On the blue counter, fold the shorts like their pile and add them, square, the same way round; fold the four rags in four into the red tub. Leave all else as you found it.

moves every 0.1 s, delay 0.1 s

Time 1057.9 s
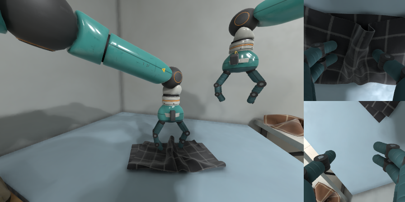C508 R573507340500600500430500571060t500461646i512538647m488538647e618448280 L517551338500600500600500501056t500538646i512465647m488464647e458472297 E495508

L501499502
L501500502
L501500502
L501500502
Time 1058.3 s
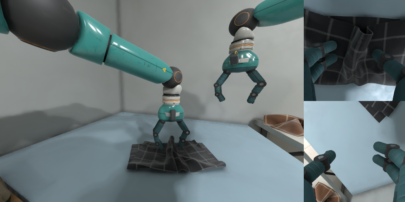C508 R573507340500600500430500571060t500461646i512538647m488538647e618448280 L518551339500600500600500501056t500538646i512465647m488464647e459472296 E495508

hold
hold
hold
L500502501
L500504501
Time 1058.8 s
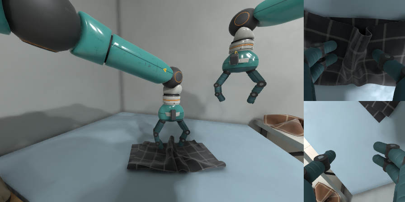C508 R573507340500600500430500571060t500461646i512538647m488538647e618448280 L518550339500600500600500501056t500538646i512465647m488464647e460472296 E495508

L500505501
L499505501
L499505501
L500504501
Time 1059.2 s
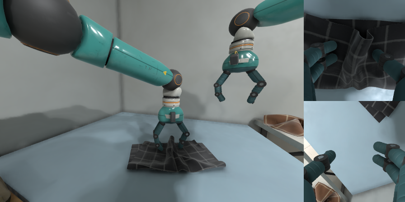C508 R573507340500600500430500571060t500461646i512538647m488538647e618448280 L518553339500600500600500501056t500538646i512465647m488464647e460474296 E495508

hold
L500501500
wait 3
L500502500
L500504500
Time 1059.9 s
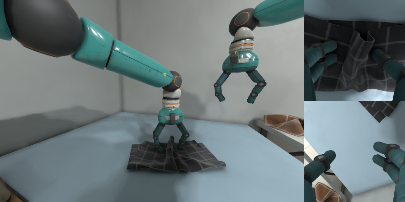C508 R573507340500600500430500571060t500461646i512538647m488538647e618448280 L518554340500600500600500501056t500537646i512465647m488464647e461475296 E495508

L500505500
L500506500i500499500
L500505500500500500500
hold
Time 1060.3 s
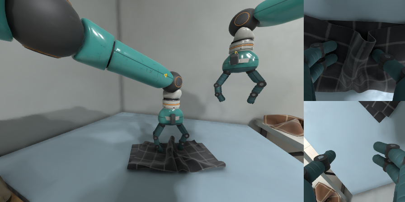C508 R573508340500600500430500571060t500461646i512538647m488538647e618448280 L518554340500600500600500501056t500538646i512465646m488464646e461475296 E495508

hold
Li500498501
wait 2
Lt500508500i500488501m500489501
Lt500517500i500477500m500478500
Lt500524500i500465498m500466498
